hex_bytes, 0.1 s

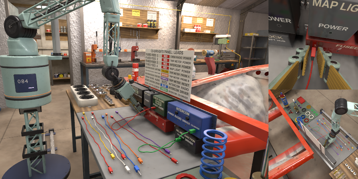R 51 420 1174, 56 79 26, 42 0 -91, 22. Camera 483, 0 23 97, 100 -1 0

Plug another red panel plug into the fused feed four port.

7F68067F87FD7F8804E00
